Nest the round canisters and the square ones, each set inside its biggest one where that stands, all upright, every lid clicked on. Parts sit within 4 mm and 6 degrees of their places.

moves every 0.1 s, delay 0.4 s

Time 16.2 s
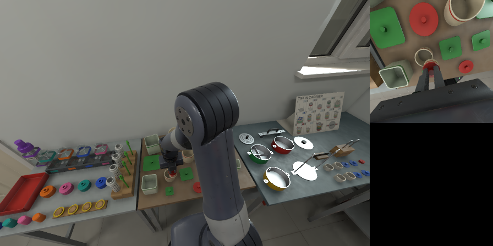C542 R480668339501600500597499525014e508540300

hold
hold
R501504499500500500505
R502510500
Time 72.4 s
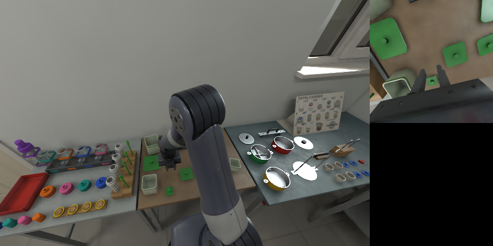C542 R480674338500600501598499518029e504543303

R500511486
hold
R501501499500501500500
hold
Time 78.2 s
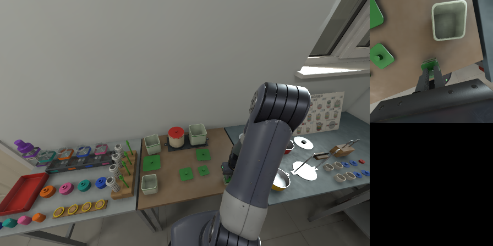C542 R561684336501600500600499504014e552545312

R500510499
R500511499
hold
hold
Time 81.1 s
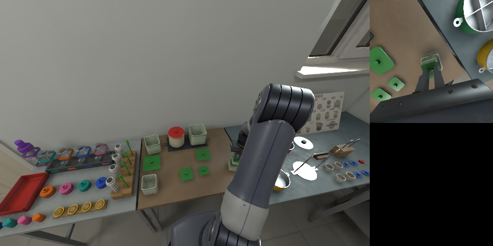C542 R575669359500600500599500483014e554545311

R501520498
R501524499
R500522499
R499517499
R500511499
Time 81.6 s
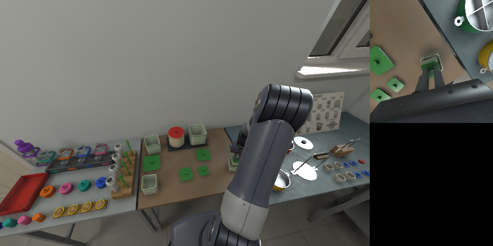C542 R575673359500600500599500483015e555547314

R500507500
R500503500
hold
hold
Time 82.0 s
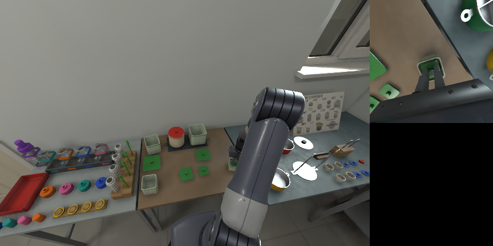C542 R575682359500600500599500483015e558552319

R500499499500500500510
hold
hold
hold
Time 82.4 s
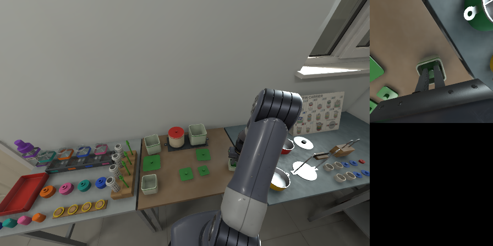C542 R575684359500600500599500483015e558553319

hold
hold
R500493500
R499484500
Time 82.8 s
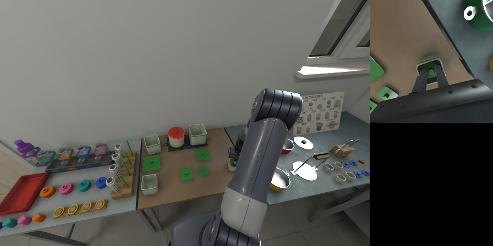C542 R576683359500600500599500483025e558552319

R498470499
R494464498500498500500
R483474496500495500500
R471489495500491500500
R465501495500489500500
R464508495500490500500
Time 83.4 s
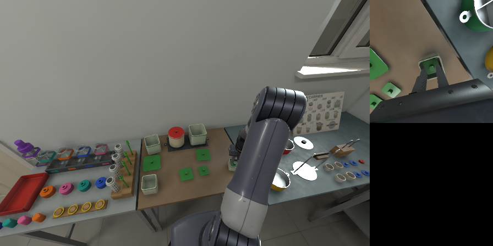C542 R575674359500600500599500483025e554546312

R464511494500490500500
R465512494500489500500
R464512494500489501500
R464511494500490501500
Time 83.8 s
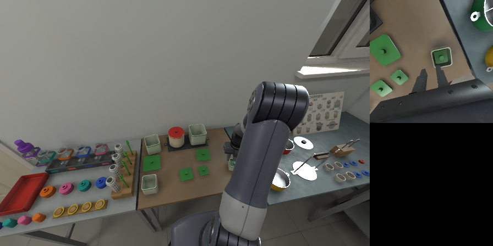C542 R562671357501600500600499497025e547543311

R465511494500490500500
R466511494500490500500
R469511494500490501500
R473511496500492501500
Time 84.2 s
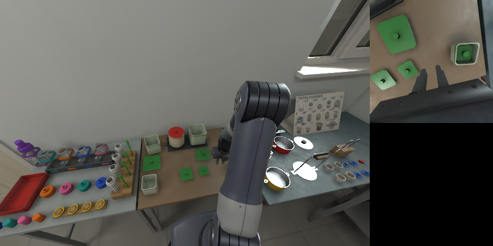C542 R546676355501600500599499513025e539544314

R482510497500495500500
R491508498500497500500
hold
R499501499
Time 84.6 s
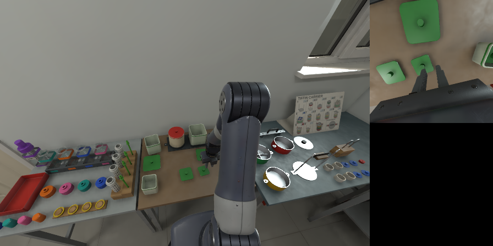C542 R532681352501600500596499528025e531546317

hold
hold
R501499500
hold
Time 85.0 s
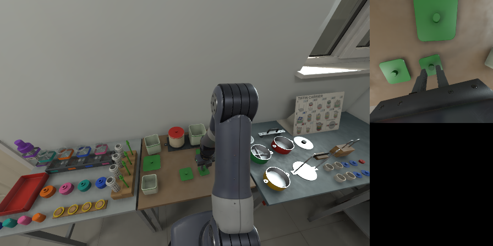C542 R528684352501600500595499532025e530548319

R501503500
R501510500
R500514500
R500512499
R500508499
hold
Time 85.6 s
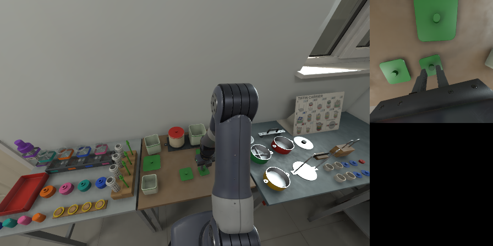C542 R528685352501600500595499531025e530549321

hold
hold
R501499500500500500482
hold
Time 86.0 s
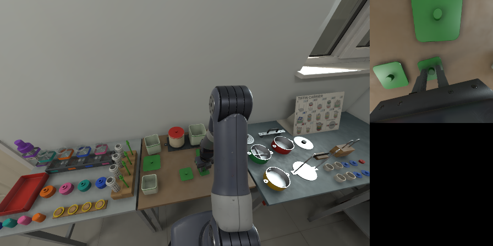C542 R528690352501600500595500531025e529552324

hold
hold
hold
hold
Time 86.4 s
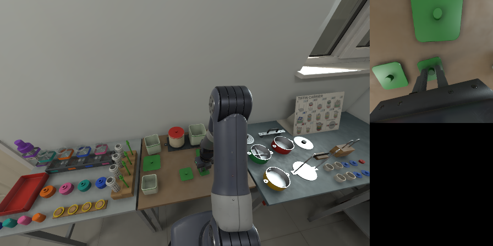C542 R528690352501600500595499531016e530552324

R500496499
R501488499
R505477500500501500500
R512466501500503500500
R521464502500506500500
R530472504500509500500
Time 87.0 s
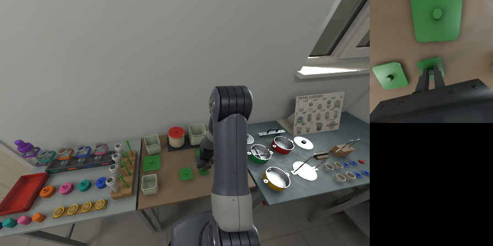C542 R528688352501600500595499531014e530550322

R535482505500510500500
R538491505500510500500
R540496505500511500500
R540499506500511500500
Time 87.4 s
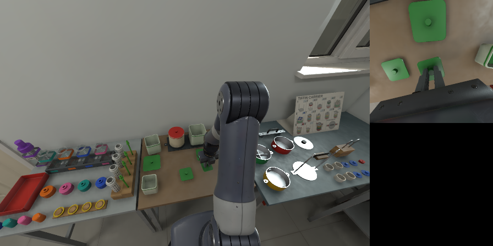C542 R535675353500600500597499525014e535542311

R540499506500511499500
R540500506500511499500
R539501505500511500500
R535501504500510500500
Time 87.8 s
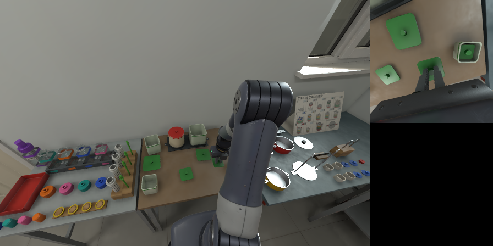C542 R552671355500600500600500509014e544542310

R527502503500507499500
R517504502500505499500
R508505501
hold
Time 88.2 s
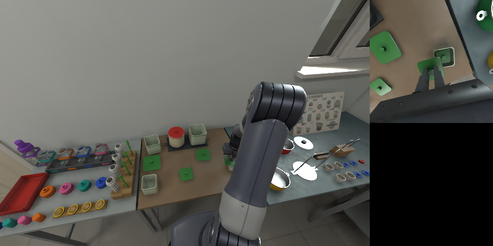C542 R569671358500600500600500492014e552545311

hold
hold
R500505500
R500511500
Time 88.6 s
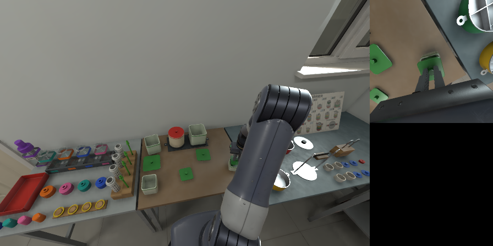C542 R575673359500600500599500486014e555547313

R500512500
R500510500
R500507500
R500506500
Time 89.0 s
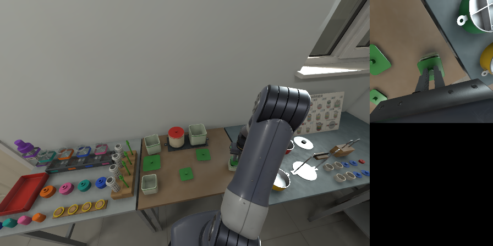C542 R576675359500600500599499486014e556548314

R500506499
R500507499
R500510499
R500512499
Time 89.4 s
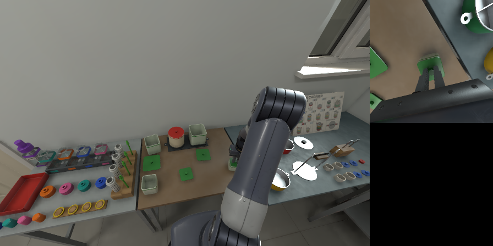C542 R576679359500600500599500486014e557550317

hold
R500512499
hold
hold
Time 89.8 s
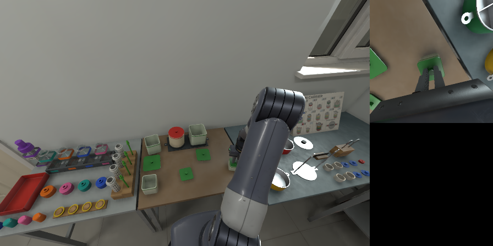C542 R576680360501600500599499486015e557551318

R500503499
R499493499500500500500
R497473498
R492456497
R480455494500498500500
R468464491500497500500
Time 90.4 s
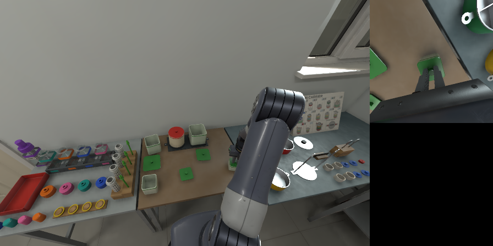C542 R576679359500600500599500486014e556550316

R457475489500497500500
R452488487500497501500
R450495487500496501500
R449498487500496500500
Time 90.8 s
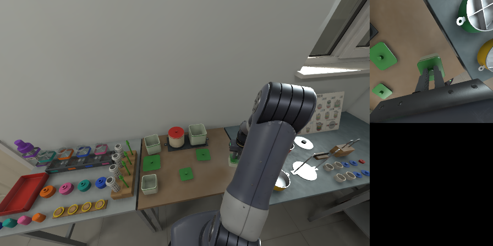C542 R569663358501600500599499488014e547539304

R449500487500496500500
R449500487500496501500
R449500487500496501500
R449499487500496501500
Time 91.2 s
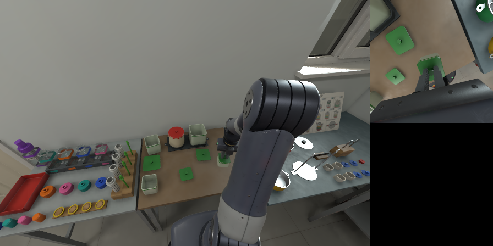C542 R548658352501600501600499493014e537535296

R450500487500496501500
R448500487500497501500
R448499486500497501500
R449499487500496501500
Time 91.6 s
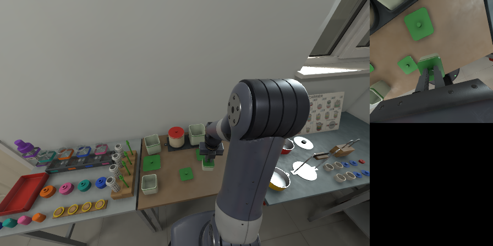C542 R525658346501600501600499499014e529533292

R449500487499496501500
R449500488499496501500
R449499488500496501500
R449499487500496501500
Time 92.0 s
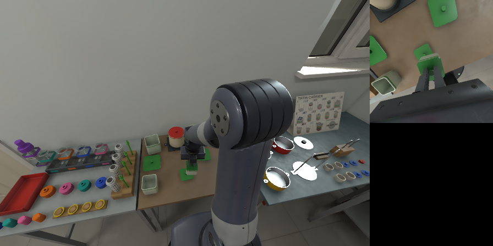C542 R503657340501600501600499505014e521533290

R448500487500496500500
R449500488500496500500
R452500488500497501500
R458501489500497501500
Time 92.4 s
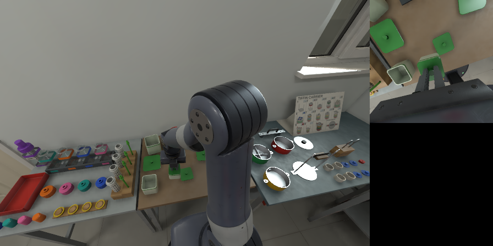C542 R480657334500600501599499511014e512535290

R471504493
R484506496499499501500
R494503499
hold
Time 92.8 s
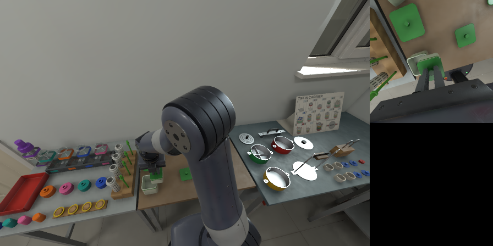C542 R459657329501600501599499516014e502538290

R501500500
hold
hold
hold
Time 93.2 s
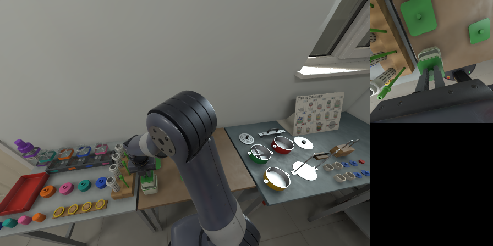C542 R452659327500600500598500518014e499540291

R502499500
hold
R502499500
hold
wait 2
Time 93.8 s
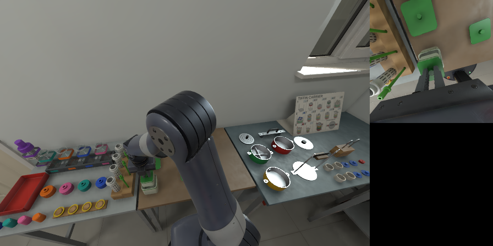C542 R452659327500600500598500518014e499540291

R501503499500500500505
R501509499
R501519500
R501525500
R501527500
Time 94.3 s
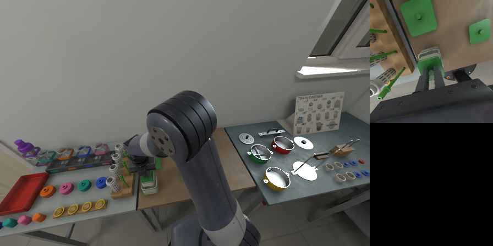C542 R452660327500600500598500518015e498540291

R501525500
R501520500
R501515500
R501509499
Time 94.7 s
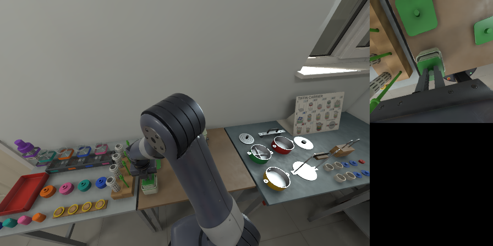C542 R452670327500600500598500518015e493544295

R502505499
hold
R501500500
hold
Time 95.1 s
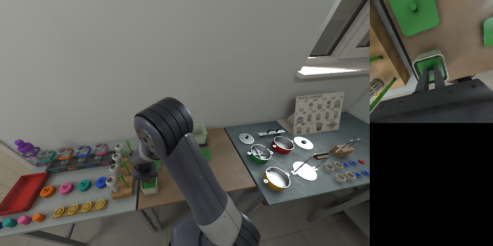C542 R452677327500600500598500518015e489548299

hold
R501499500500500500515
hold
hold
hold
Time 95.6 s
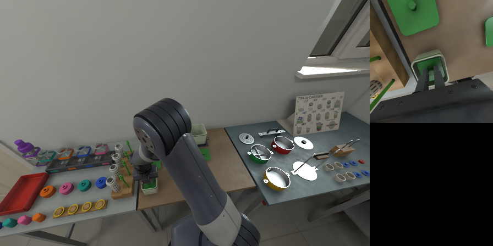C542 R452678327500600500598500518015e489548299

hold
hold
R501492499
R502482499
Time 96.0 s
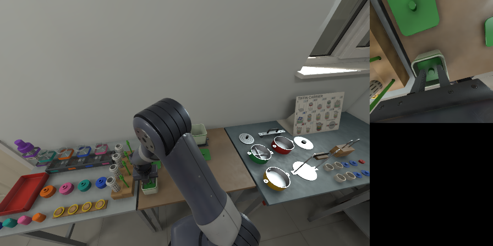C542 R452678327500600500598500518030e489548299

R503468500
R507462502
R522475508500499500500
R537494514500498500500
R545508517
R545516517500498500500
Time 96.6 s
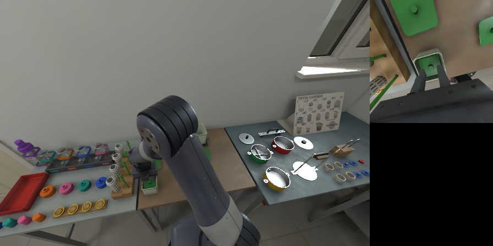C542 R453668328500600500598500518030e496542294

R544519516
R546520517501498499500
R545520517
R544519516500499500500
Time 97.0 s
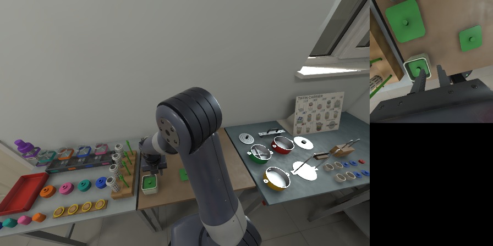C542 R469667334500600500598500520030e504540298

R540519515500498500500
R534517513
R524514508
R514510504
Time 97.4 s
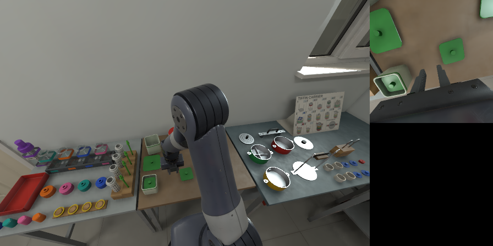C542 R488676341500600500597500522030e510543308

R505505501
hold
hold
hold
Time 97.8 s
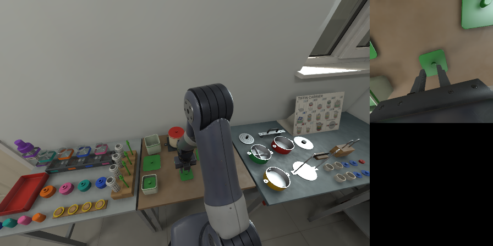C542 R501683346500600500597500524030e513547315

R501500500
hold
R500504500
R500510499
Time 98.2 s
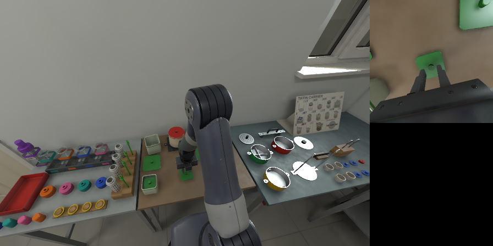C542 R501684346500600500597500524030e513547315

R500514500500499500500
R500512500
R501508500
R501503499
hold
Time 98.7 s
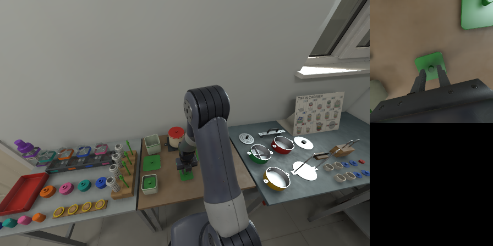C542 R501688347500600500597500524030e512550318

hold
hold
hold
hold
